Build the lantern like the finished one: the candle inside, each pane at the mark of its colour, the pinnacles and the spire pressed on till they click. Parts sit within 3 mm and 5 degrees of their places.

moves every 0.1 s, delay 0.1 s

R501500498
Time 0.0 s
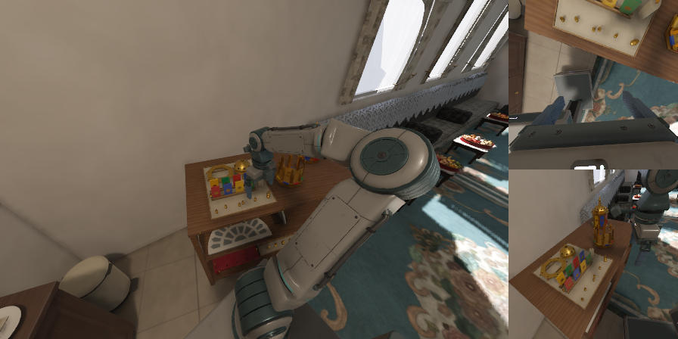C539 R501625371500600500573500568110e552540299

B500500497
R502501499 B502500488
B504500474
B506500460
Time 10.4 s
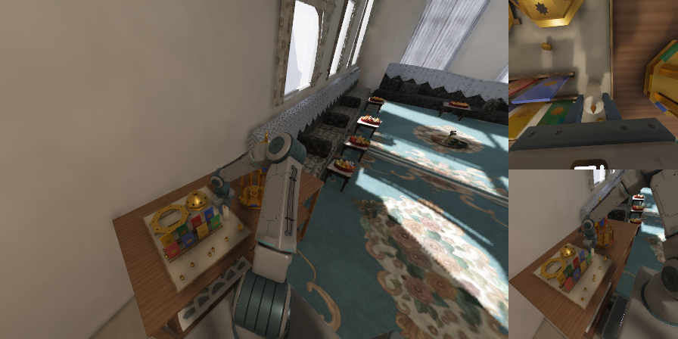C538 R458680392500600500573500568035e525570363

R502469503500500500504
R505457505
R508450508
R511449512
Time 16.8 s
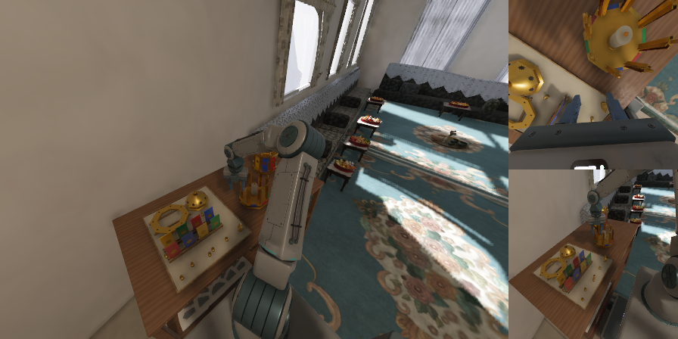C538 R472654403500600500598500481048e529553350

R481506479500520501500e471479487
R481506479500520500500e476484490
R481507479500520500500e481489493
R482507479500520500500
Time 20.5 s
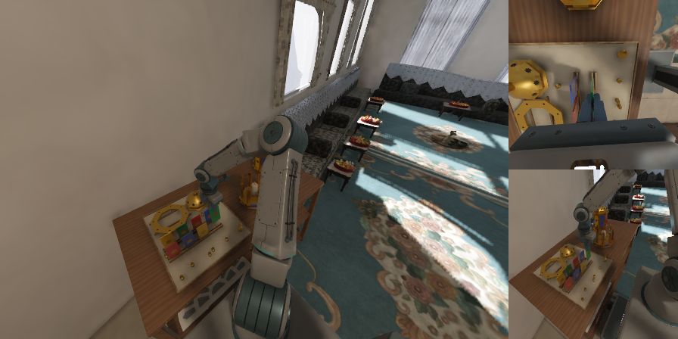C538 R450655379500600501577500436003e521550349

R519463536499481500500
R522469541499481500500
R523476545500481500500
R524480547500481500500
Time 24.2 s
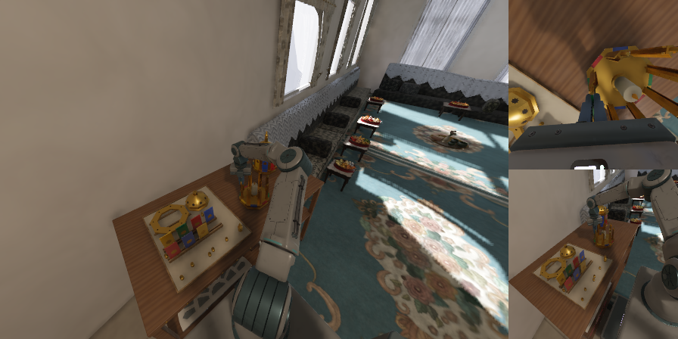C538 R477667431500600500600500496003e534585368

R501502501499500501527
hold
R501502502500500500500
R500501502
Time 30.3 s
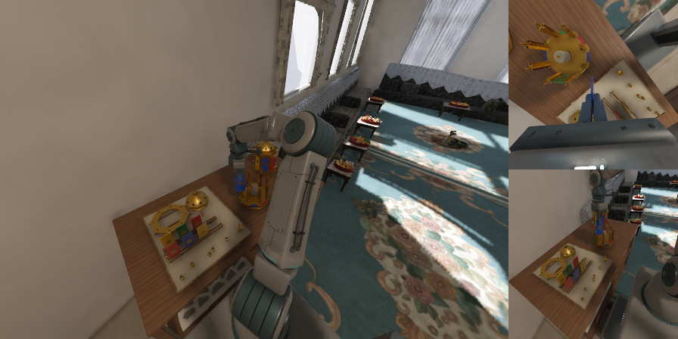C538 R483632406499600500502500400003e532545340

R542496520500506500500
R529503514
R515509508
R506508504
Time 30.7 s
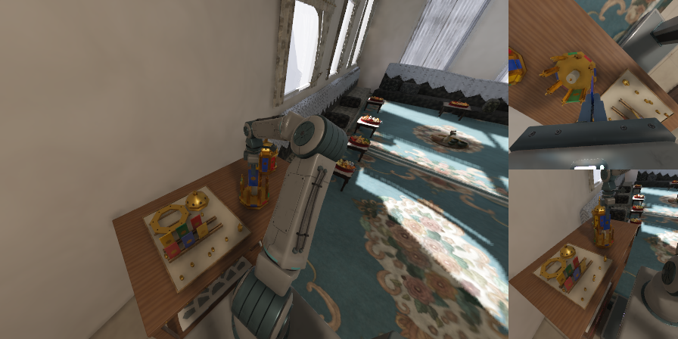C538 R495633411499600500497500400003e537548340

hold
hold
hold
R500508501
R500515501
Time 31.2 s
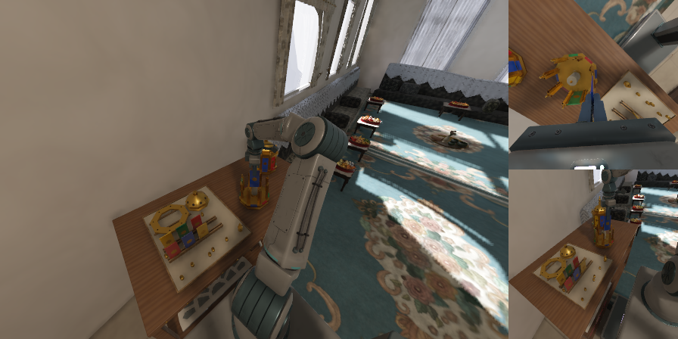C538 R496633412500600500497500400003e537548340

R500516502
R500512502
R500510501
R500509501
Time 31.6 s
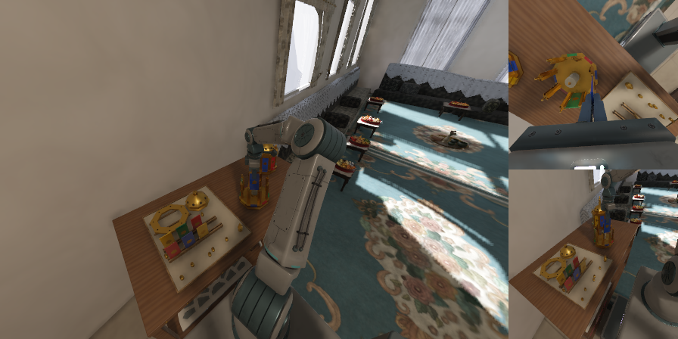C538 R496639412500600500497500400003e538550342

R501506502
hold
hold
R500500501
hold
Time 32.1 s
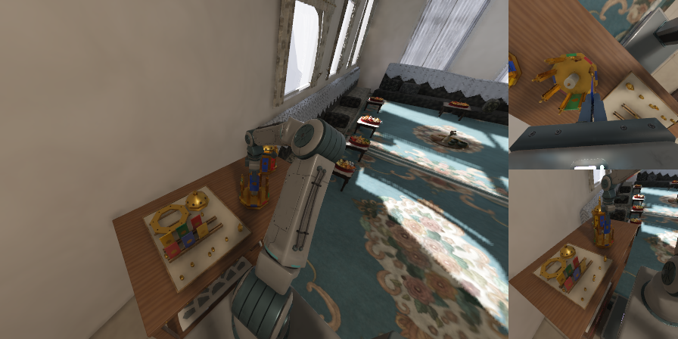C538 R496641412500600500497500400003e538550343

hold
R501512502
R501525502
R500537502
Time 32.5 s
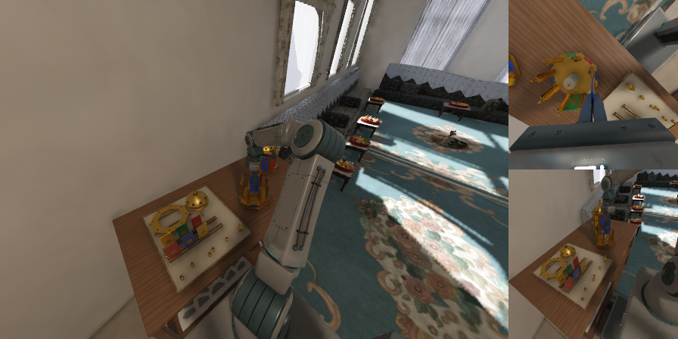C538 R496644412500600500497500400003e538551344

R500542501e497508509
R500543501e501512511
R501540501e499511510
R501531501
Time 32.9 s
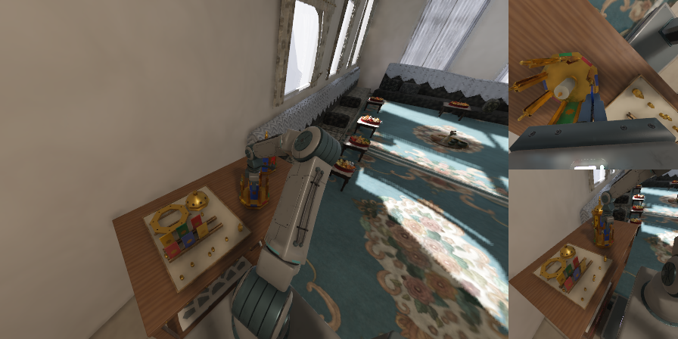C538 R496662412500600500497500400003e541560351

R500521501
R500510501
hold
hold
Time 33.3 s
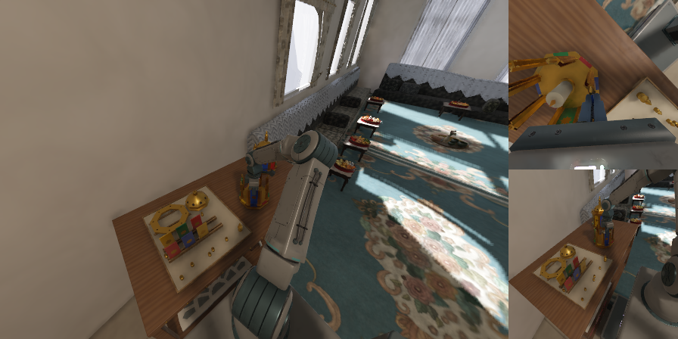C538 R496667412499600501497501400003e541563353

hold
R501501501499500500527
hold
R500501502500500500500
R500501502
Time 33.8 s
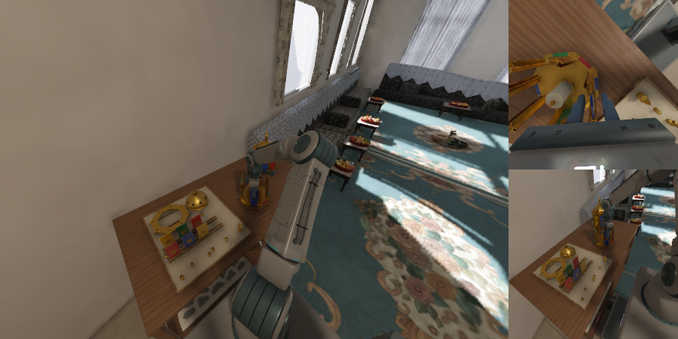C538 R496667411500600500496500400030e541563353

hold
hold
R501498502
R501488502
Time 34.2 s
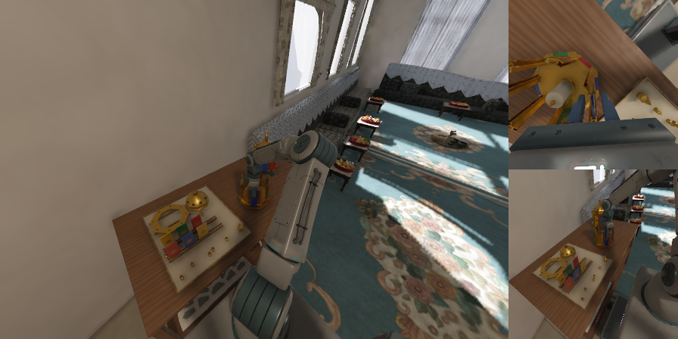C538 R496667412500600500496500400030e541563353

R500475501
R498460500500498500500
R494450498500496500500
R488447495500493500500
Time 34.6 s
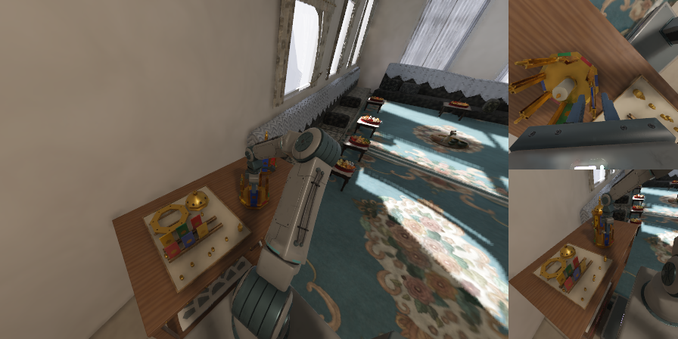C538 R495657411500600500497500400030e541558349

R480450491499490500500
R471457486499488500500
R463464482500487500500
R457473478500487500500
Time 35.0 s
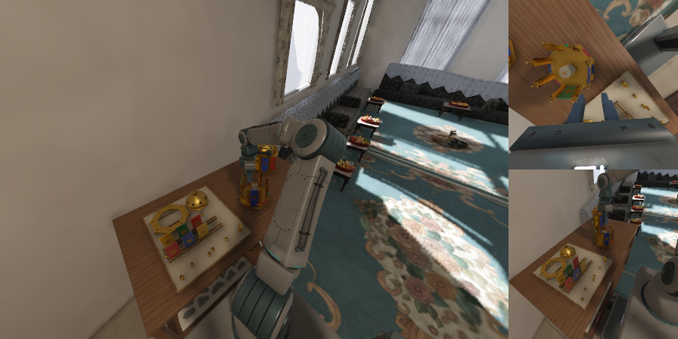C538 R486634406500600500513500401030e536547340

R453480477500487500500
R451488476499487500500
R450493475499487500500
R450499474499487500500
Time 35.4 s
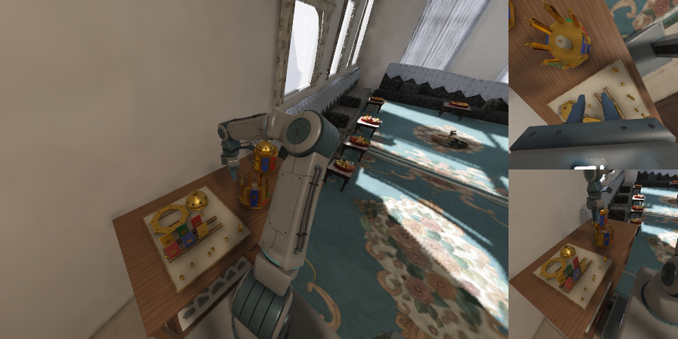C538 R466626396500600500531500405030e528543339

R450503474500487500500
R450508475500487501500
R452514476500487501500
R455524477500487501500
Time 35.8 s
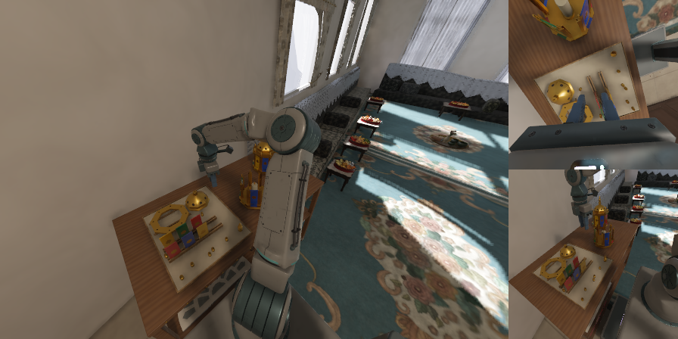C538 R446628385500600500548500412030e519544343

R459532479500488500500
R466541483500488500500
R473547487500488500500
R482552491500491501500
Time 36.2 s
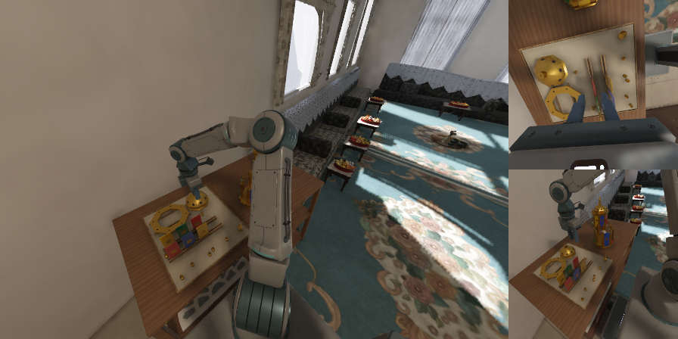C538 R431639377500600501561500421030e511548349

R489551494500495501500
R495541498500498500500
R499529500
R500515501
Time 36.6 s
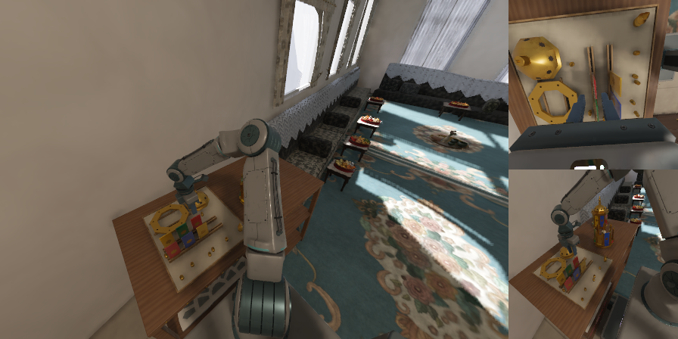C538 R425660374500600500568500427030e502558358

hold
R501501501
hold
hold
hold
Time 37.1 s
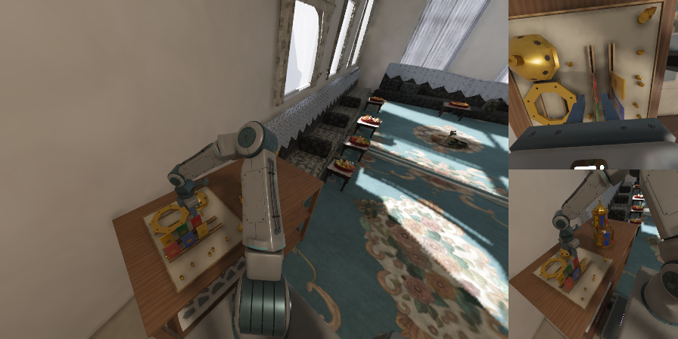C538 R425662374500600501568500426030e502558358

hold
hold
R502501501
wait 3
R500509500
R500517500
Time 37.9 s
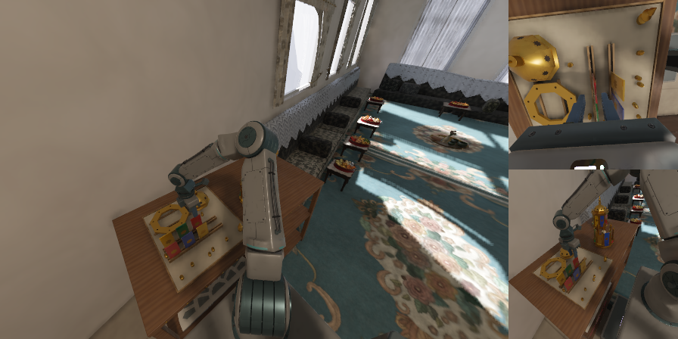C538 R425663374500600501568500426030e502559359

R501524500
R501525501
R501521501
R500515501
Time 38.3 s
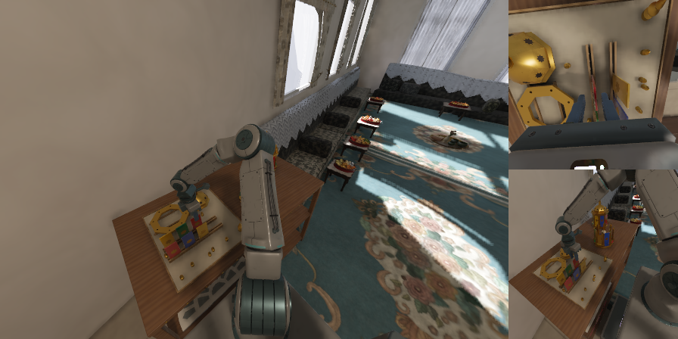C538 R425672374500600500568500426030e499563362

R501508501
hold
hold
hold
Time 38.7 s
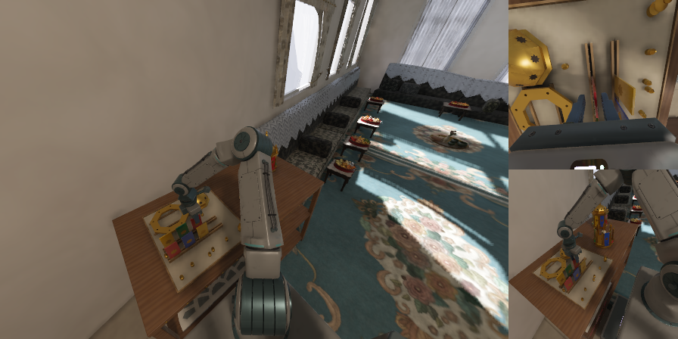C538 R425674374500600501568500426030e499564362

R500501501499499500470
hold
R501501501500500500500
hold
R501494501
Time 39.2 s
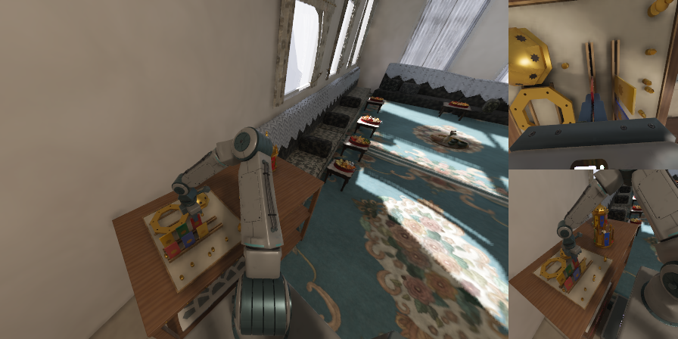C538 R425674374500600500568500427003e499564362

R501482501
R504468505
R510458512
R517456520
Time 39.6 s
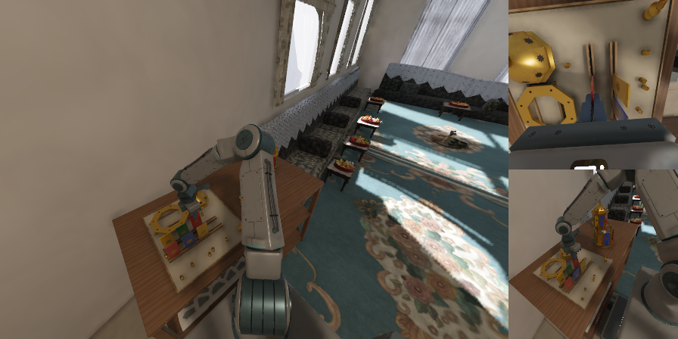C538 R426665375500600501568500427003e503559359

R524459528
R529466534
R531472538
R533476540
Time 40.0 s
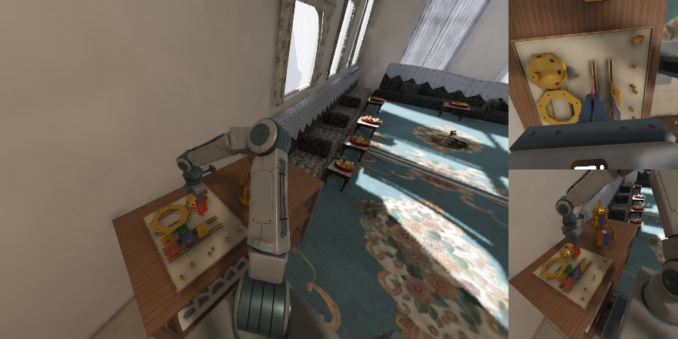C538 R436649386500600500568500427003e514555355

R534479541
R535482542
R535484542499500500500
R535485542
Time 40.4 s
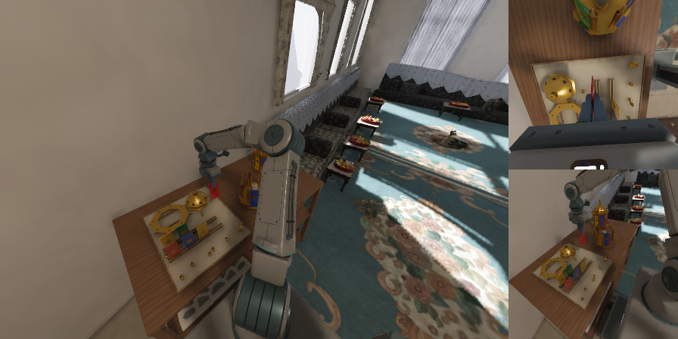C538 R450640403500600500568500427003e522557356

R535486542
R535487543
R535487544
R536488544
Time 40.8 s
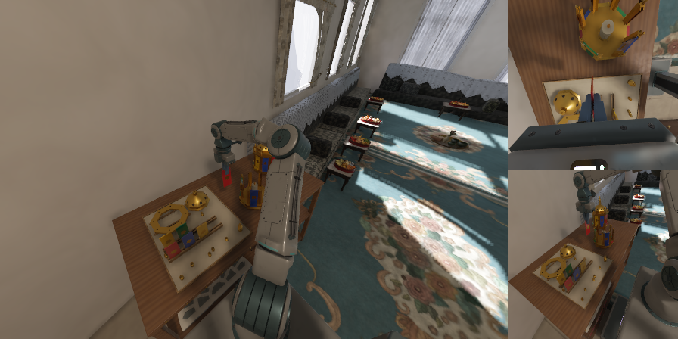C538 R462634418500600499568500427003e525561358

R536490544
R535493543
R533498542
R526505534
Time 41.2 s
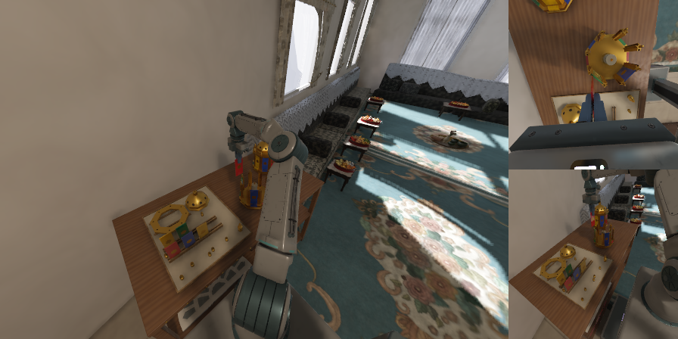C538 R476630435500600499568500427003e525569363

R516511521
R507511510
R503506505
hold
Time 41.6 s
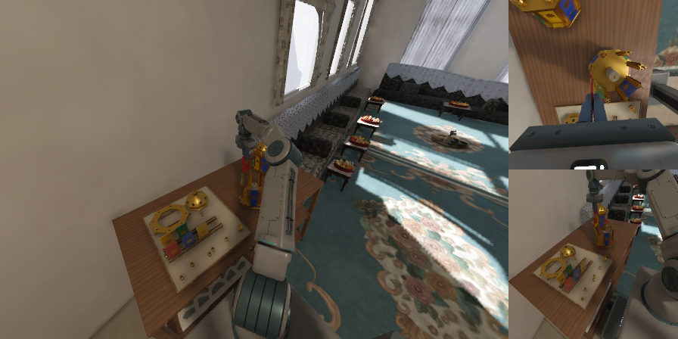C538 R484633444500600499568500427003e523576367

hold
hold
R499508502
R499514502
R499516502
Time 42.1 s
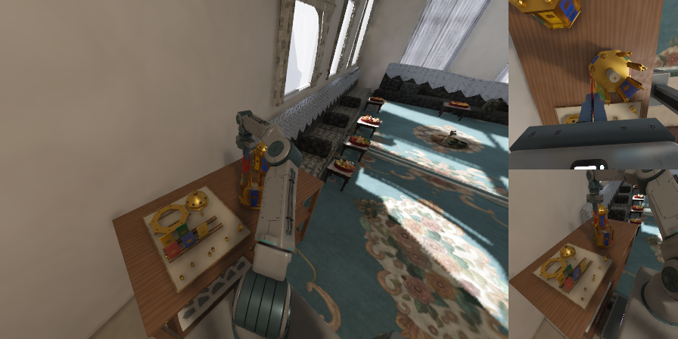C538 R484635444500600499568500427003e524577368

R500513502
R500510502
R501508503
R500505503
